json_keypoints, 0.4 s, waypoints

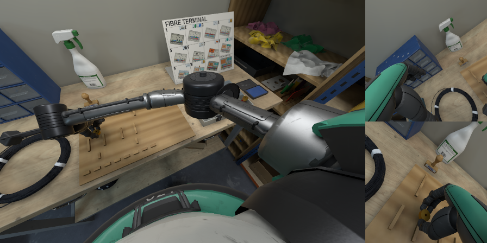R 416 219 951, -1 1 -100, 99 15 -1, 17, tips 15 32 123, 23 63 124, 6 64 124, -10 41 57, -21 40 52. L 361 379 1301, 0 -1 -100, -99 -16 0, 96, tips 15 12 123, 21 -106 124, 4 -106 125, -13 -107 122, -28 -104 102. Base. Head -18 52. Camera 95 -22 1363, 54 -19 -82, -30 -95 2
{"right": {"points": [416.9, 217.9, 1071.3, 397.6, 216.4, 951.5, 433.7, 221.7, 951.2], "thumb": [15.1, 32.3, 123.4], "index": [23.5, 63.3, 124.2], "middle": [6.0, 64.5, 124.4], "ring": [-9.7, 41.3, 56.8], "little": [-21.4, 40.5, 51.9]}, "left": {"points": [360.9, 379.7, 1421.3, 303.9, 369.3, 1301.2, 418.3, 388.3, 1301.3], "thumb": [15.1, 12.0, 123.1], "index": [21.1, -105.7, 124.2], "middle": [4.0, -106.2, 125.3], "ring": [-12.5, -106.9, 121.5], "little": [-28.1, -104.4, 102.2]}, "base": [0.0, 0.0, 0.000], "head": [-0.307, 0.906]}

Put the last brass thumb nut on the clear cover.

{"right": {"points": [436.3, 128.5, 1079.5, 425.4, 129.5, 959.6, 446.1, 128.0, 959.5], "thumb": [17.2, 53.6, 115.3], "index": [22.4, 53.6, 121.6], "middle": [5.8, 52.6, 119.4], "ring": [-10.7, 42.3, 55.8], "little": [-21.5, 41.8, 50.7]}, "left": {"points": [360.9, 379.0, 1421.4, 303.9, 368.7, 1301.3, 418.3, 387.7, 1301.4]}}
